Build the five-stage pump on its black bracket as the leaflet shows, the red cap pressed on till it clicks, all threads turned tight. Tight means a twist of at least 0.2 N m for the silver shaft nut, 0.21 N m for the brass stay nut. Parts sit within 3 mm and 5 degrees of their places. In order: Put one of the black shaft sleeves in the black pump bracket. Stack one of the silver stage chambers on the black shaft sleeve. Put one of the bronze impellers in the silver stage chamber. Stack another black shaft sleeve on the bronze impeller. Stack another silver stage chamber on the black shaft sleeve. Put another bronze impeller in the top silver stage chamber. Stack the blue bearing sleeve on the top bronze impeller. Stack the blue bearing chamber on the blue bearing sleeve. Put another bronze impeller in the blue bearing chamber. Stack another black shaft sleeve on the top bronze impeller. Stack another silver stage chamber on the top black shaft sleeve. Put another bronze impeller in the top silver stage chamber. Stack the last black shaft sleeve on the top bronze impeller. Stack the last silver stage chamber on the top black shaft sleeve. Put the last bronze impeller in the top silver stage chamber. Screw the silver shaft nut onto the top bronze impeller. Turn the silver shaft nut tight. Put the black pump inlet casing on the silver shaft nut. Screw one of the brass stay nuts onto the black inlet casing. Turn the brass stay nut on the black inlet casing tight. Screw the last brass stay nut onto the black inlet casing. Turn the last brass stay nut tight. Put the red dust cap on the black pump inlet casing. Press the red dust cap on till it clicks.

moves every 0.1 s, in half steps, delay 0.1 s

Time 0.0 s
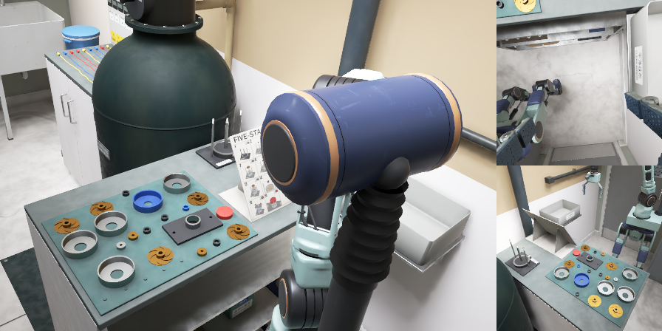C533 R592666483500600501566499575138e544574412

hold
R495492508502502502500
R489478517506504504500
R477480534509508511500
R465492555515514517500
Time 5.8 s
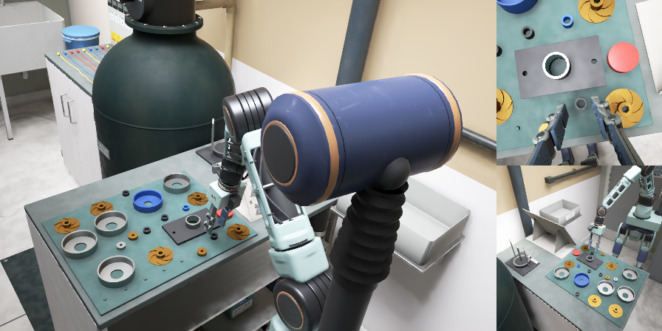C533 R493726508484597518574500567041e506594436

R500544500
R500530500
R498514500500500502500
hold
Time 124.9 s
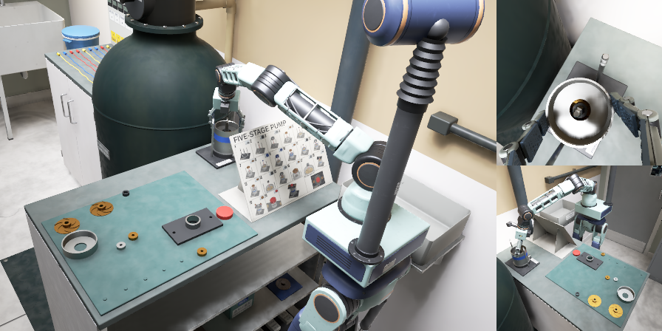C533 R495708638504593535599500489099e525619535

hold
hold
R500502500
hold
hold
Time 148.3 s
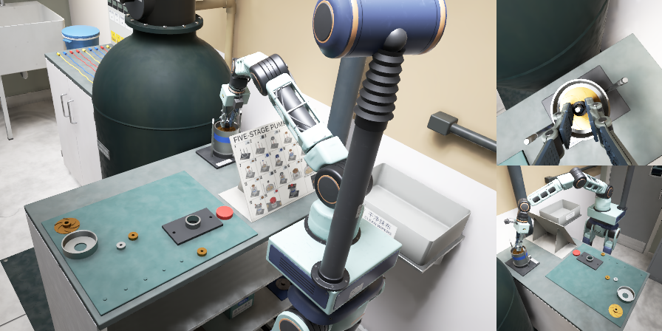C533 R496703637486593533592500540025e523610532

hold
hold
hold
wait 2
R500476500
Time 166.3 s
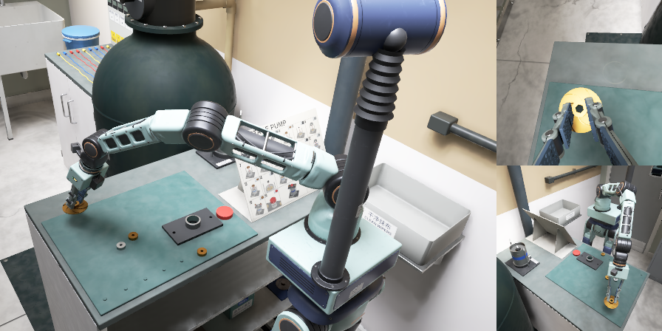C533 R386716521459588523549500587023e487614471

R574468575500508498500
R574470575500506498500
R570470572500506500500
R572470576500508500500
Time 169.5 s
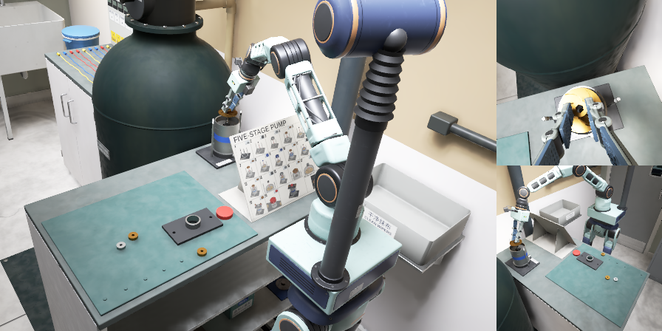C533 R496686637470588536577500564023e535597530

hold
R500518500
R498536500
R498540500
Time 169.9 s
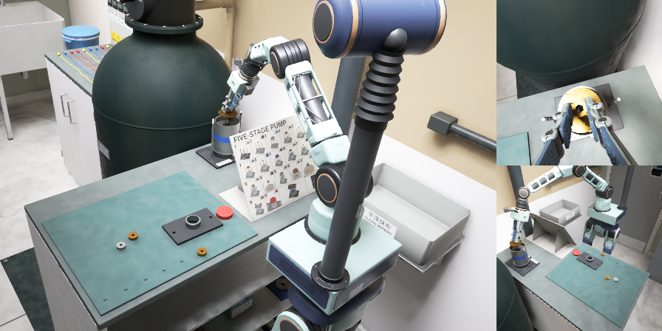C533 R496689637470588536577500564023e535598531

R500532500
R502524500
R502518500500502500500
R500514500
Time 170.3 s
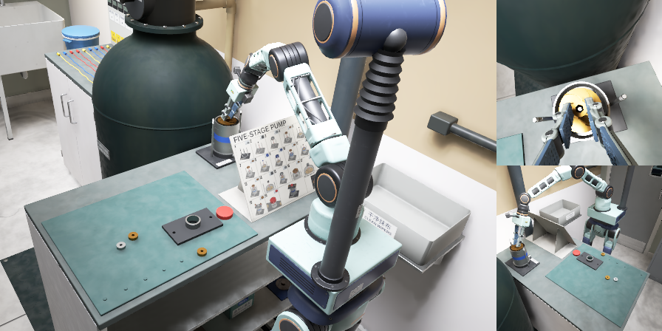C533 R496695637470588536577500564023e534600532

R500512500
R500516502
R500510500
R500504500
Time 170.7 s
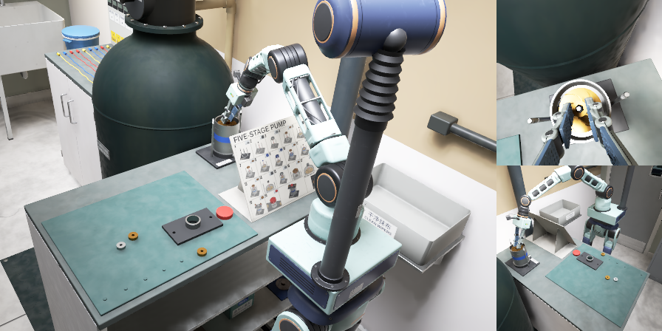C533 R496698637471589536577500564023e534601533

hold
hold
R500502500500500500515
hold
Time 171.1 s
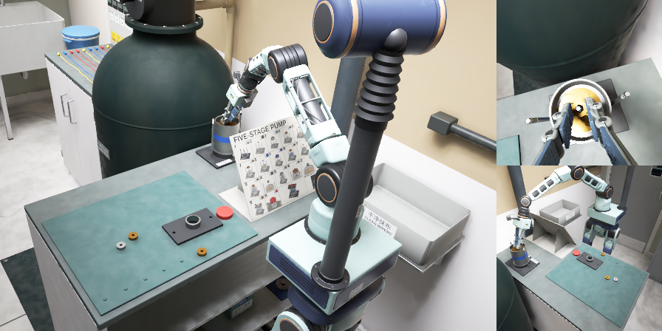C533 R496699637471588536577500564023e534601533

hold
hold
hold
hold
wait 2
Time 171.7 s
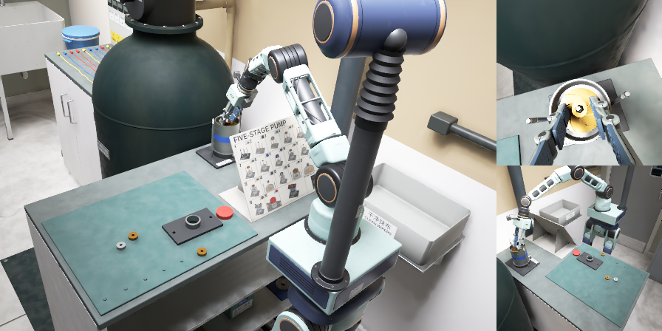C533 R496699637471588536577500564038e534601533

R500476502
R498450496498498500500
R486434473498494500500e495464469
R473440443496488498500
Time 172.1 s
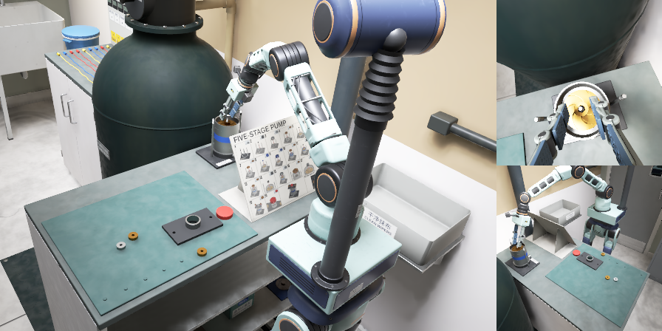C533 R495690635470589535576500565038e534597530

R461464418496484496500
R456490406495482494500
R452506402495482494500
R450512403494480496500
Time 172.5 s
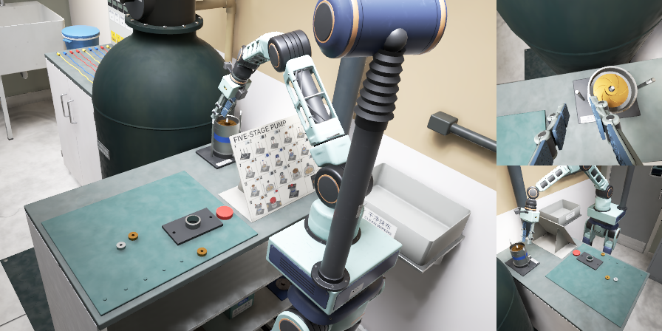C533 R486686615469591528567499575038e532587518

R450516401495480494500
R450516401495480494500
R448518403495478494500
R450518407495478494506e477490466
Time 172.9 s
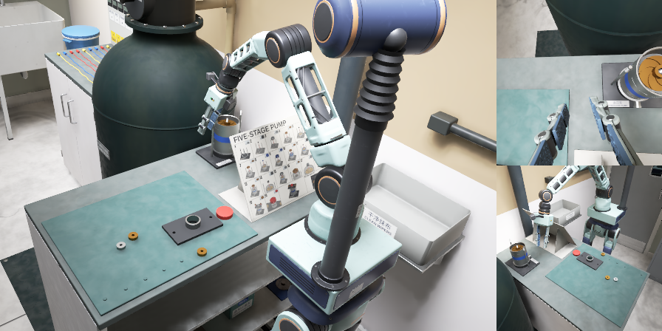C533 R475689593469593521554499584038e530582510

R450520405495478492500
R448520405495478492500
R450524403495478492500
R452524406495478492500
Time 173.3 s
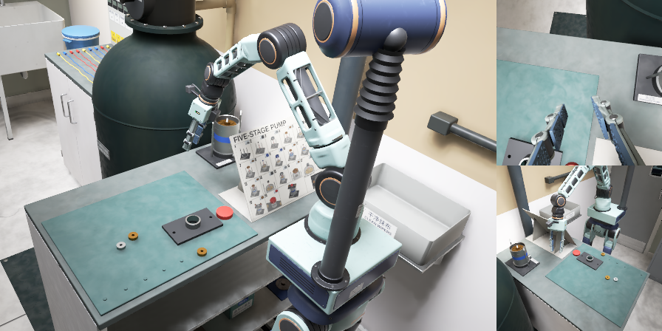C533 R464694572473595512539499592044e524580502

R450524405497478494500
R452526406497478494500
R452526404497480492500
R452526404497478492500
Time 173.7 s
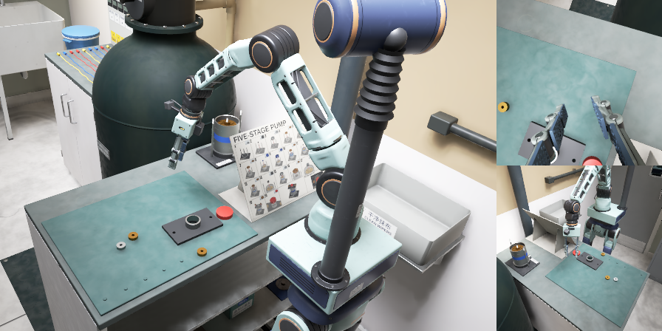C533 R453700551477597506524499597044e519581495

R450528403499478492500
R452528406499478492500
R450528405499480492500e461520461
R452528408499480492500e461522459
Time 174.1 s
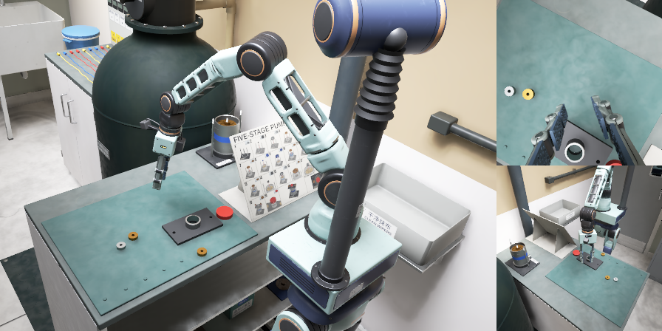C533 R442706530482598502507499600044e512584488

R452528406499480494500
R452528408501480494500
R452528408501482494500
R452530408501484494500
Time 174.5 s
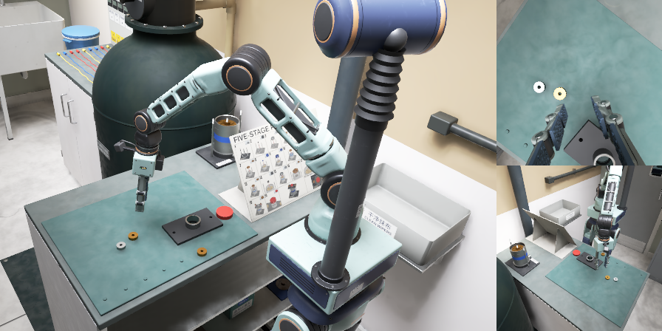C533 R431712509488599500492499600044e503590479

R453536410501484494500
R459542420500486496500
R473548445500490498500
R488544477
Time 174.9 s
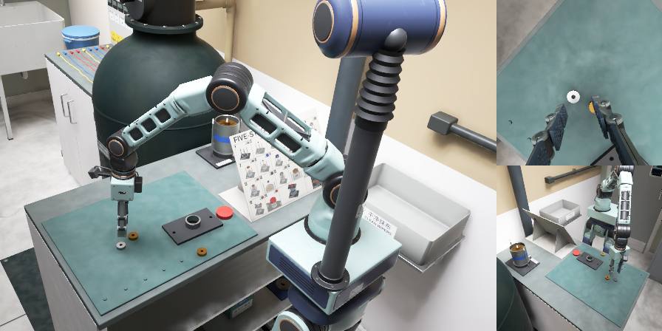C533 R423721492492600500482499598044e496598472

R497528494
hold
hold
hold
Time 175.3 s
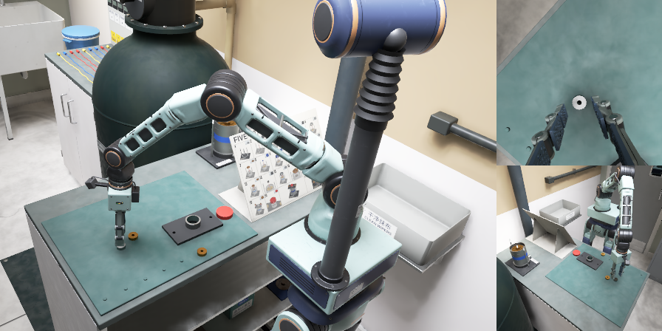C533 R422725491491600499482499598044e494600472

hold
R500524500
R500546500
R500546500
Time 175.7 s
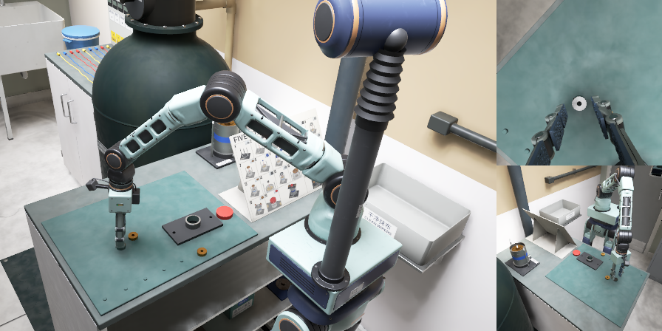C533 R422730491491600499482499598044e493603472

R500530500
R502512500
hold
hold
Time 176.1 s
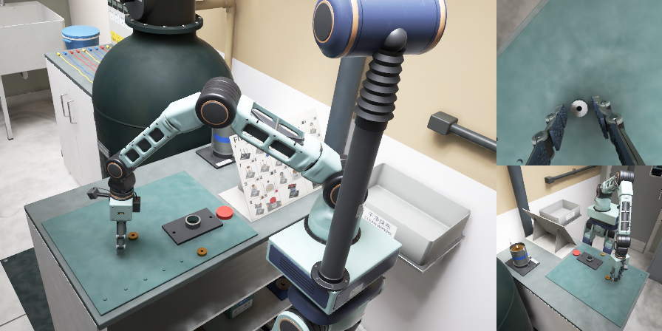C533 R422734491491600499482499598044e491605473

R500500500500500500471
hold
hold
hold
hold
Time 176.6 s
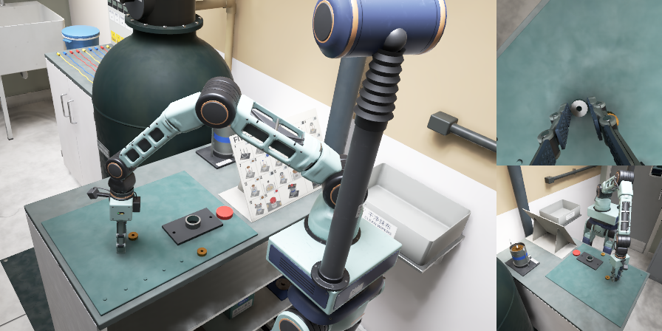C533 R422734491491600499482499598026e491605473

hold
hold
hold
R500476500e507488493
R502452504500502500500e515474491
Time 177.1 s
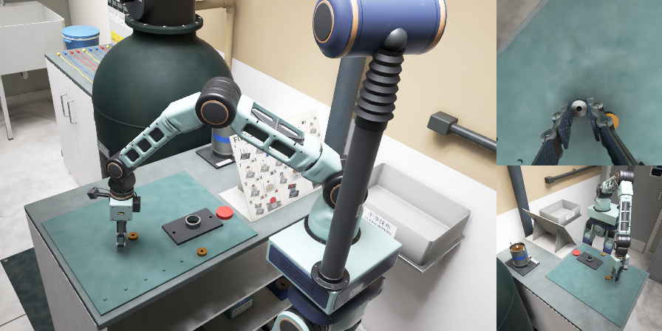C533 R423734491491600499482499598026e491605473

R508434523500508500500e524462502
R518428546500512500500e529456513
R528436571498516498500e528462524
R533454583498520498500
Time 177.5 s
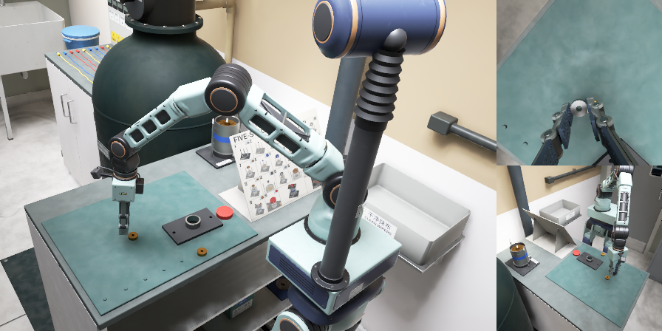C533 R425719498491600500488499599026e496597473

R534464591500524500500
R536468591500524500500
R536466591500524500500
R536466591500526498500
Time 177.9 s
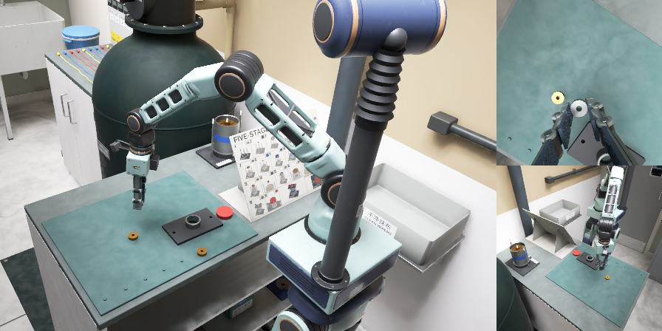C533 R434710520491600501508500600026e503591482

R536466591500528498500
R534466591502528500500
R534466593502526500500
R537468589500526500500
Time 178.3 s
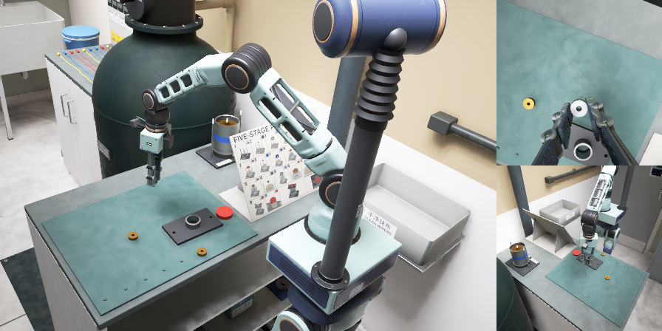C533 R442702541492600503529500596026e506590490

R535470589500528500500
R534470591500526500500e505510531
R536472591500526498500
R538470594500528498500
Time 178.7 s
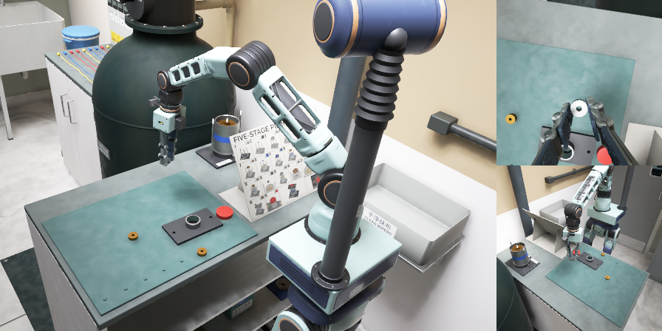C533 R450696561493600504548500588026e508592497

R538470594500528500500
R536472593500526500500
R536472595502526500500
R536472593502526500500
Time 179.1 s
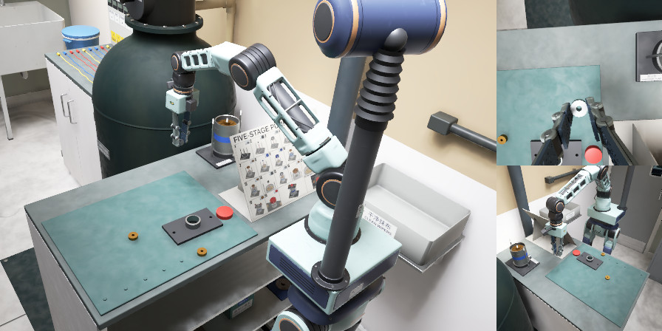C533 R458689582494600505565500576026e510597508

R538470594502526500500
R536472591500524500500
R534474593500522502500
R534480591502520502500
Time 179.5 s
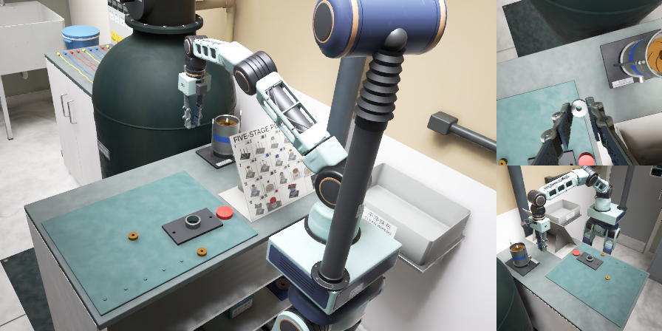C533 R466683603495600506578500562026e514608523

R528498573502516500500
R520514552502510500500
R508514527
hold
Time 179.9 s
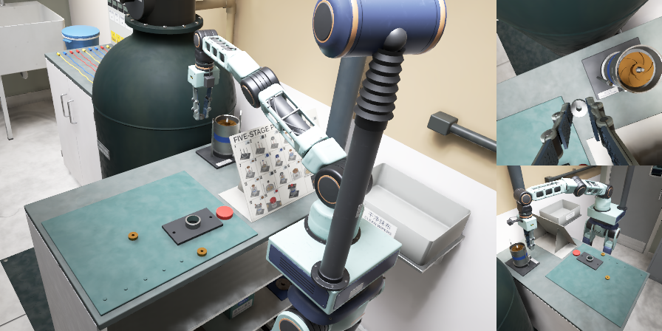C533 R471684615496600506583500555026e518621534

hold
R498500500500500500500
hold
hold
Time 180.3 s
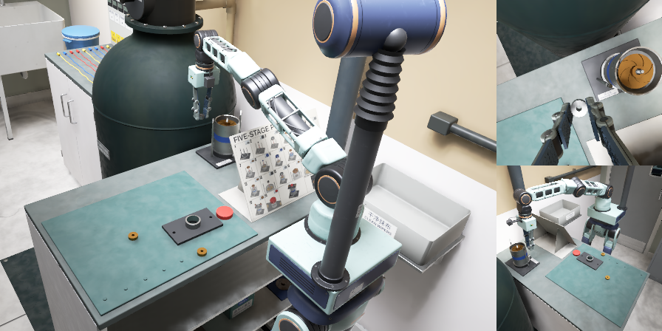C533 R471684615496600507583500555026e518622534

hold
B500497500
B500490500
B501483500
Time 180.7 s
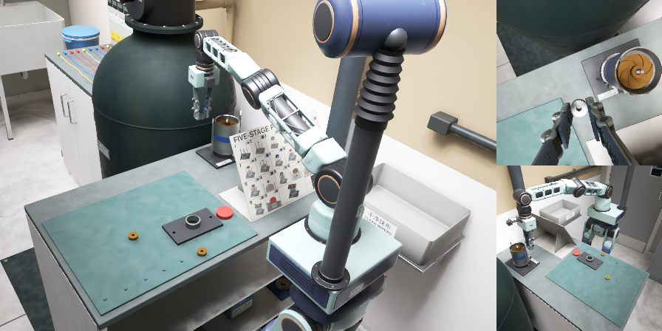C533 R472684615496600507583500556026e520622536

B501477500
B501472500
B501468500
B501467500
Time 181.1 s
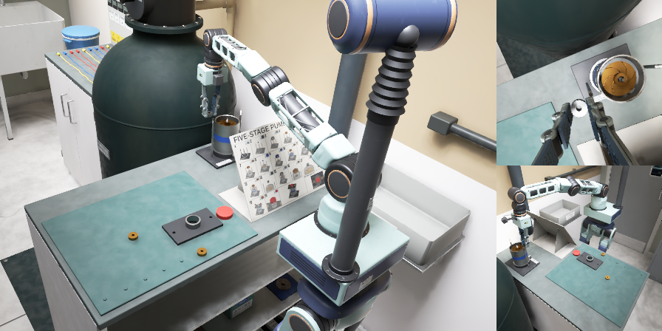C533 R481684624496600507583500556026e528622544

B502467500
B502469500
B501472500
B500476500
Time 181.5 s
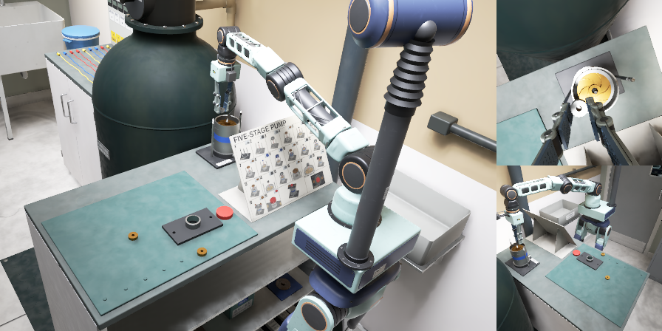C533 R491684633495600507583500556026e539622553

B501481500
B501489500
B500496500
hold
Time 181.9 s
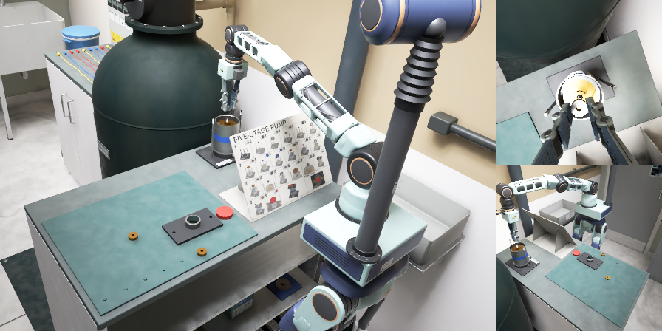C533 R495684637495600507583500556026e543622557

hold
hold
hold
hold
R502520504
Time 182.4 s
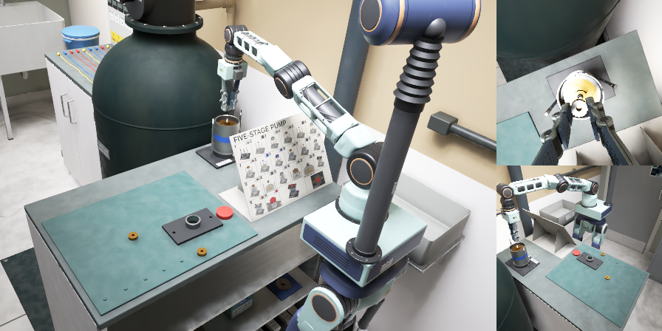C533 R495684637495600507583500556026e543622557

R501538506502500500500
R501542506
R500530502
R500524500
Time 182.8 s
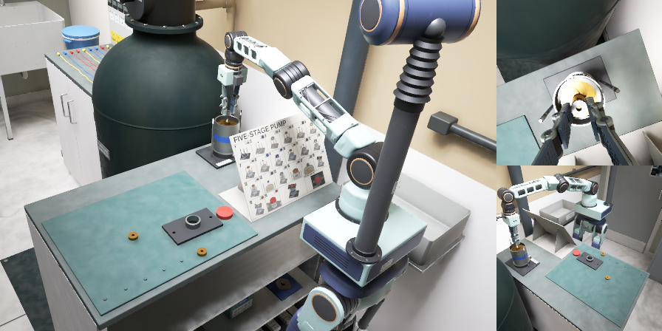C533 R495691638495600508583500556026e542622556

R500516500
R500512500
R502512500
R502508500
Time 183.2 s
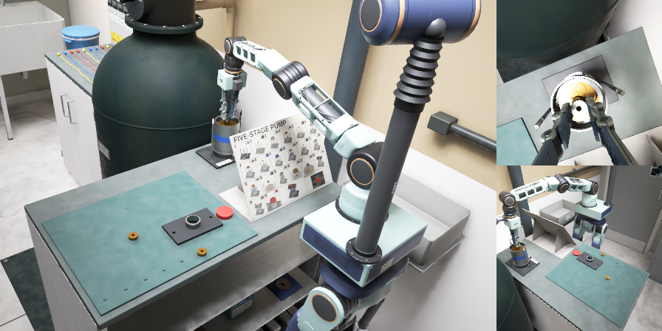C533 R495695638495600508583500556026e541622555

hold
hold
R502500500498544504504
R502500500496588506500
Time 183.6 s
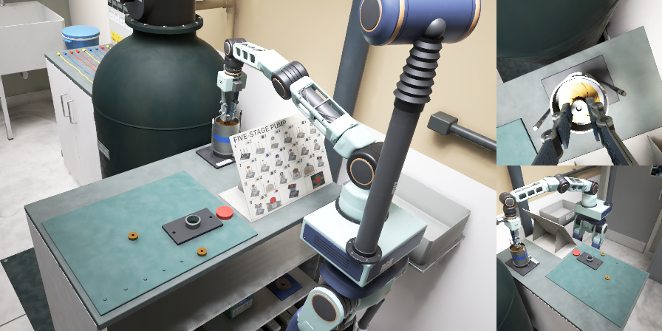C533 R495696638495600508586500552026e541622555

R502500500495604508500
R502500500495604508500
R502500500495606508500
R504500500495606508500
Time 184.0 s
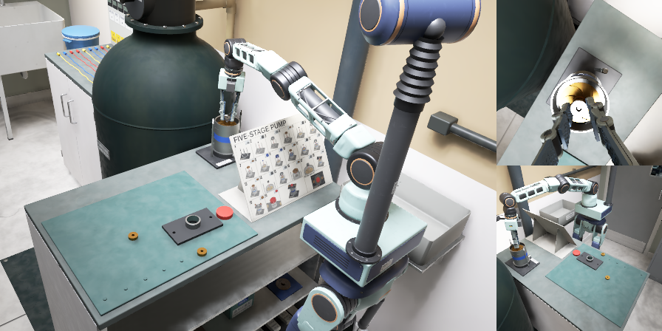C533 R495696638496600508597506478026e540623555

R504500500495608508500
R504500500495606508500
R504500500495608508500
R504500500495606508500
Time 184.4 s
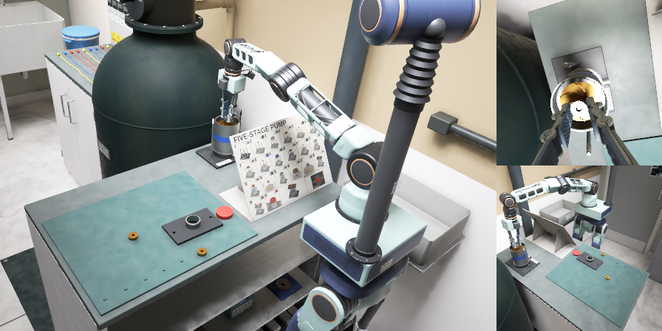C533 R495696638495600508551509414026e539623554

R504500500494606505500
R504500500494606505500
R504500500496604506500
R504500500496600506500
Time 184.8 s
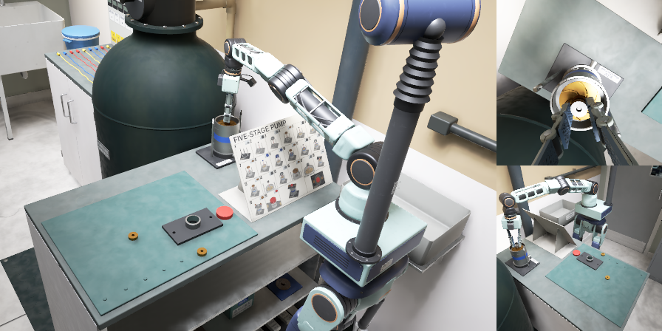C533 R495696638495600507474506404026e539625554

R504500500498562504500
R504500500498524502510
R504500500500506500508
hold
